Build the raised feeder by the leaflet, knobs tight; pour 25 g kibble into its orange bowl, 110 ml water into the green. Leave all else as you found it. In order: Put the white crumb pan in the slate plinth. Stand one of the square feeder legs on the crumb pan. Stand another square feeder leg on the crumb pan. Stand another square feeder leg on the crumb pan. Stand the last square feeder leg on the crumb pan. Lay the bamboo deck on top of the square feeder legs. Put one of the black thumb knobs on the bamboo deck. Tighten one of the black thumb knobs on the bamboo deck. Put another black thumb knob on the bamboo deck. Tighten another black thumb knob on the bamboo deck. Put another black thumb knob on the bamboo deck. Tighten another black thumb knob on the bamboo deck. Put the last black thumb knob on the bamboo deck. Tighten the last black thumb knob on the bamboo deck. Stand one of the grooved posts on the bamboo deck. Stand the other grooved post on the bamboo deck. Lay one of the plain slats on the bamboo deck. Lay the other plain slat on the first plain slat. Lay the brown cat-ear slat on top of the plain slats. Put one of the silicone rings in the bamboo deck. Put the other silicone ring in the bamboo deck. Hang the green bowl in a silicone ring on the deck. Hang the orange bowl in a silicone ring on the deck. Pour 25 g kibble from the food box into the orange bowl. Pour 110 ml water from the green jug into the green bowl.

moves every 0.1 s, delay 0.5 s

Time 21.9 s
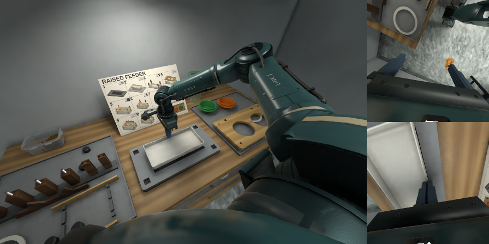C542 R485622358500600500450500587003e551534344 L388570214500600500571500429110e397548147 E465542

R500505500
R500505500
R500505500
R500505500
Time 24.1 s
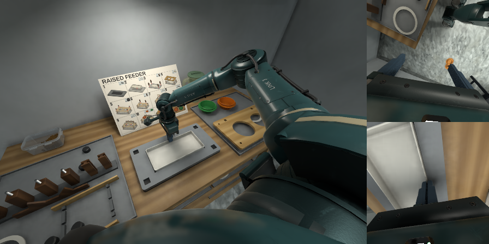C542 R486629358501600499450501587008e549537344 L389570213500600500571500429110e397549147 E465542

R451488476497501507500e470496498
R451490475497501507500e468499497 Le501498500
R450490475497501507500e467500496
R449491474497501507500e467504495
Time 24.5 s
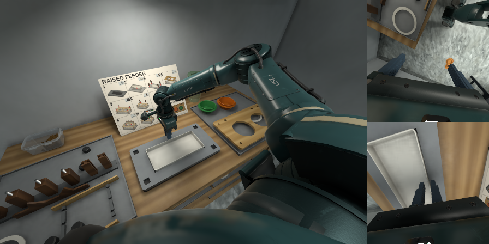C542 R480619356499600497451502587020e547533344 L389570213500600500571500429110e397549147 E465542

R449491475497501507500e466504493
R449490475496501507500
R449489475496501507500
R450490475497501507500
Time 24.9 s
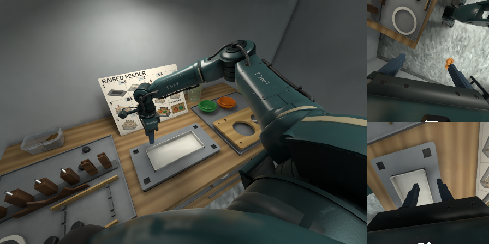C542 R460614345489599493452501588046e534532343 L389570213500600500571500430110e398548146 E465542

R452490476497501507500
R460492481498501506500
R471494486499501504500
R485497492499500503500
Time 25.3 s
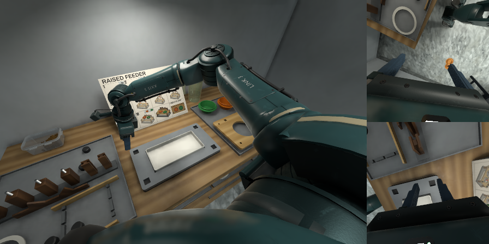C542 R438610335480597488453501588046e519535339 L389570213500600500571500429110e398548146 E465542

hold
R500500501
hold
hold
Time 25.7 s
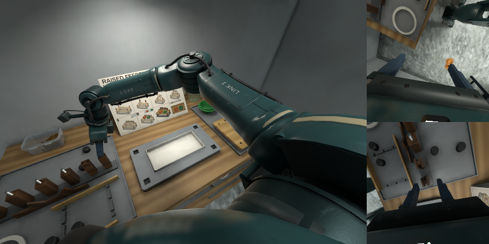C542 R420606325471595485454501589046e508537334 L389570213500600500571500429110e398548146 E465542

B500503501
R500500500 B501508502
B502514503
B503519504
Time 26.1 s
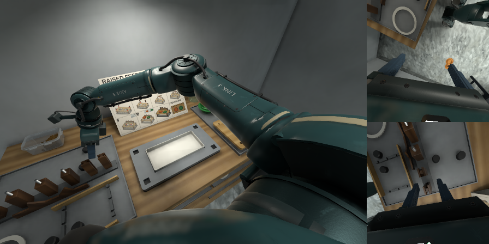C542 R417605324470594484454500589046e507537334 L389570213500600500571500429110e398548146 E465542

B503523506
B503527507
B504532507
B505534508
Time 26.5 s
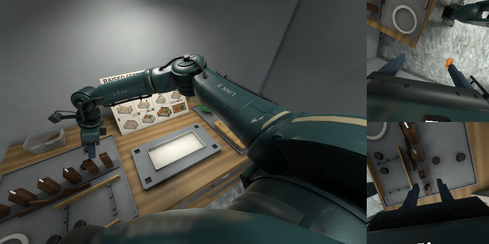C542 R417605324469594484454500589046e507537334 L389570213500600500571500429110e397548146 E465542

B505536509
B504536509
B504537508
B505536508
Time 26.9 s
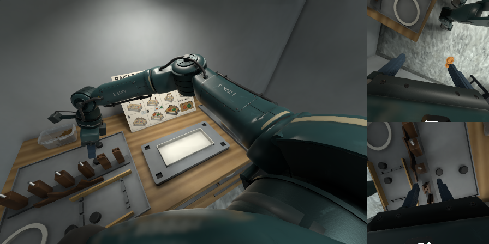C542 R417605324469594484454500589046e507537334 L389570213500600500571500429110e397548146 E465542

B505534508
B504532508
B503528507
B503524506
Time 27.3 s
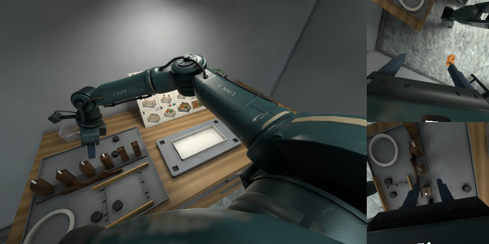C542 R417605324470594484454500589046e507537334 L389570213500600500571500429110e398548146 E465542

B503519504
B502514503
B501509502
hold
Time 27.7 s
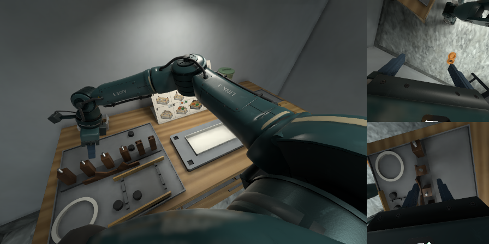C542 R417605324470594484454500589046e507537334 L389570213500600500571500429110e398548146 E465542

hold
hold
hold
hold
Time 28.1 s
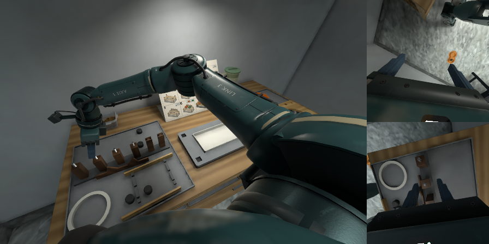C542 R417605324470594484454500589046e507537334 L389570213500600500571500429110e398548146 E465542

R502509497
R503519494
R503525494
R502524496
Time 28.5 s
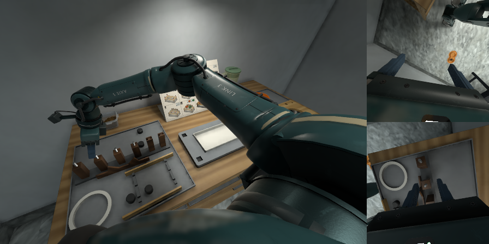C542 R417605324470594484454500589046e507537334 L389570213500600500571500429110e398548146 E465542

R501522498
R500518500
R500510500
hold
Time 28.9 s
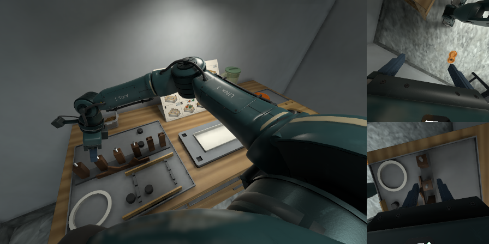C542 R418612323470594484454500589046e507540334 L389570213500600500571500429110e398548146 E465542

hold
R500500501501500500460
R500500501501500500460
R500500500500500500460
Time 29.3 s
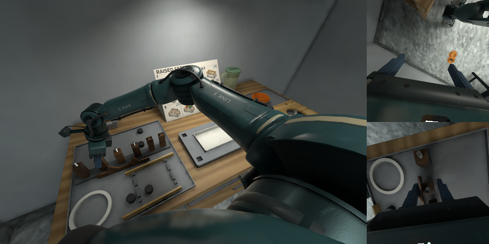C542 R418619322470594484454500589046e506545333 L389570213500600500571500429110e398548146 E465542

R500500500500500500465
R500500500
hold
hold
hold
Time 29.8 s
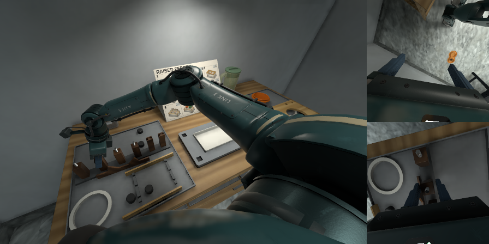C542 R418619322470594485454500589031e506544333 L389570213500600500571500429110e398548146 E465542

R500484500
R500467500
R500453501
R501447500
R507446502
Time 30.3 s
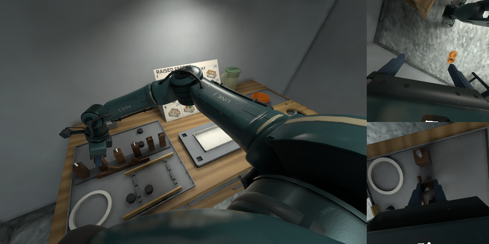C542 R418619322470594485454500589027e506544333 L389570213500600500571500429110e398548146 E465542

R516451504499500500500
R531465508e532478511
R544483512e543484514
R551496514
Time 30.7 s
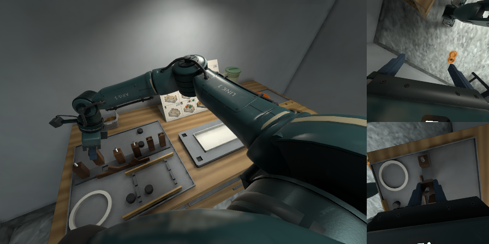C542 R418602322469594485454499589027e509535334 L389570213500600500571500429110e398548146 E465542

R554504514
R554507513
R554508514500501499500
R554508514
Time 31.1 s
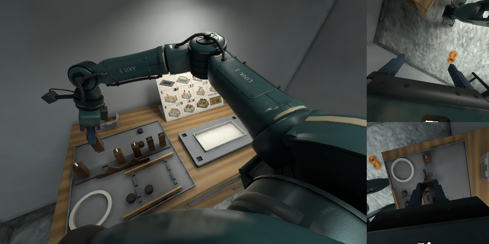C542 R430587326469594485454499589027e522525339 L389570213500600500571500429110e398548146 E465542

R554507514
R555507514499500500500e553505493
R554507514e551508490
R553507513e549511487
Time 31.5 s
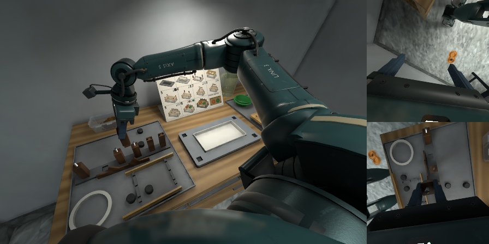C542 R453589331469594485455499589027e545526343 L389570213500600500571500429110e398548146 E465542

R554507513e548511483
R553507513
R554506514500501499500
R553507514
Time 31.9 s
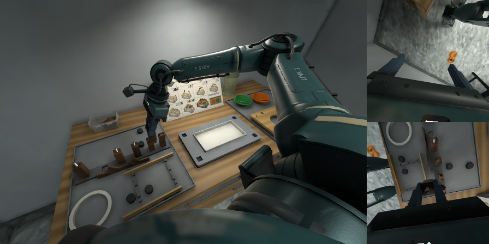C542 R476591338469594485455500589027e568529340 L389570213500600500571500429110e398548146 E465542

R554507514
R554507514
R554507514
R553506514
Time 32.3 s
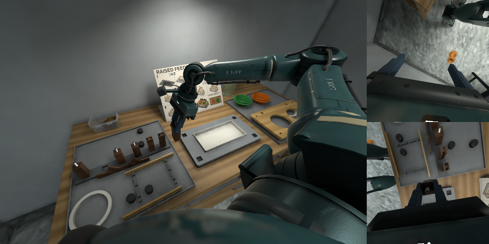C542 R499594343469594485456500590027e589535331 L389570213500600500571500429110e398548146 E465542

R552506514
R553507514
R554507514499501500500e515510476
R553506514e512511479
